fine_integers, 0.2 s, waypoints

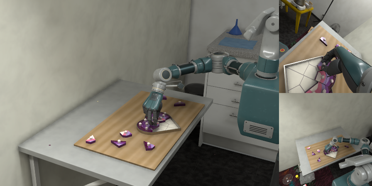R 482 -39 54, -1 -1 -100, 1 100 -1, 5, tips 15 37 124, 24 56 125, 6 57 125, -10 43 56, -22 42 51. Base. Camera -103 1299 849, 41 -82 -41, -89 -45 2
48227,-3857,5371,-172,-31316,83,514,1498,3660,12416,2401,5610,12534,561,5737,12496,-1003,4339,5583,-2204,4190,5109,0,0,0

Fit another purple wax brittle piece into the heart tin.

48249,-3920,4842,-167,-31235,27,0,1499,4560,12215,2203,5012,12430,658,5337,12395,-1013,4364,5559,-2168,4195,5123,4,-14,-3
